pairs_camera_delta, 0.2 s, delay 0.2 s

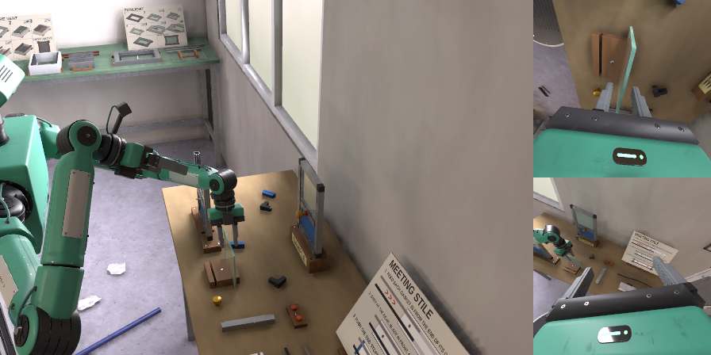R -217 -19 1278, 76 27 60, 61 3 -79, 110. L -123 213 1885, 8 96 27, 96 -14 22, 34. Base. Camera 1253, -1 -87 -50

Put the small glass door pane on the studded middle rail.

R: position x=+0 y=+0 z=+0 | L: position x=+1 y=-1 z=-1 rotation rx=-0.1 ry=+0.1 rz=-0.1 grip=-34 | base forward=+0 left=+0 turn_left=+0.0
